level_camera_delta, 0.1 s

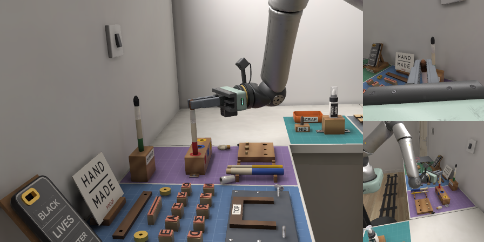R 18 192 917, -95 1 -31, -31 0 95, 12. Base. Camera 374, -2 25 97, 100 7 0

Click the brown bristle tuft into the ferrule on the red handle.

R500507500500500500488 B500500500
